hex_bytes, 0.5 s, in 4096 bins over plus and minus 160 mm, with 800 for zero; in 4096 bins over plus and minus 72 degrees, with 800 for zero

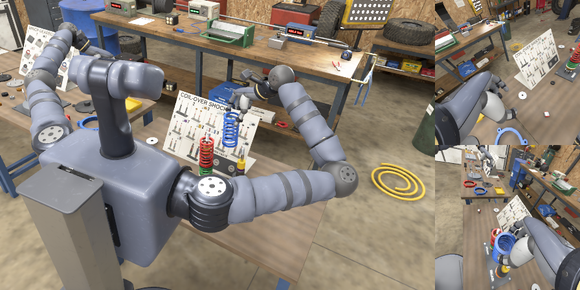R 78 521 856, -35 93 -13, -37 -1 93, 32, tips 15 15 124, 15 79 125, 6 45 63, -10 43 56, -22 42 51. L -434 565 1223, 23 92 -32, -80 -1 -60, 28, tips 15 -17 124, 15 -77 125, 6 -43 74, -10 -40 66, -21 -39 59. Base. Camera 1687, 3 60 80, 100 -5 0

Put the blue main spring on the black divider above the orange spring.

5CD75573E800800800D24800800800800800800800800800800800800800800800800800800800800800B3B800800800800800800800800800800800800800800800800800800
